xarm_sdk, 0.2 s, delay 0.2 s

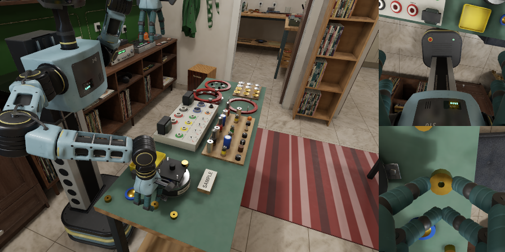R 502 -381 64, 0 0 -100, -20 -98 0, 18, tips 19 -17 130, 19 17 131, -19 6 127, -19 -6 127. L 412 -1 510, 0 0 -100, 0 -100 0, 112, tips 19 66 131, 19 -66 131, -19 -66 131, -19 66 131. Base. Camera 702 -811 680, -14 82 -56, 98 19 3
right.set_servo_cartesian([502.0, -381.1, 64.1, -180.0, 0.0, -11.8])
right.set_gripper_position(136)
right.move_thumb(18.9, -17.5, 130.5)
right.move_index(18.6, 16.6, 130.7)
right.move_middle(-18.6, 6.1, 127.5)
right.move_ring(-18.6, -6.4, 127.3)
left.set_servo_cartesian([411.8, -0.6, 510.0, -179.8, 0.0, 0.0])
left.set_gripper_position(850)
left.move_thumb(18.6, 66.1, 131.0)
left.move_index(18.6, -66.1, 131.0)
left.move_middle(-18.6, -66.1, 131.0)
left.move_ring(-18.6, 66.1, 131.0)
base.move(0.0, 0.0, 0.0)

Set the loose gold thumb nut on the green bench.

right.set_servo_cartesian([501.4, -381.2, 17.3, -179.9, 0.0, -13.8])
right.set_gripper_position(21)
right.move_thumb(18.9, -6.6, 126.6)
right.move_index(18.6, 0.0, 124.1)
right.move_middle(-18.6, 0.8, 125.2)
right.move_ring(-18.6, -2.4, 125.3)
left.set_servo_cartesian([412.1, -0.2, 509.9, -179.8, 0.0, 0.0])
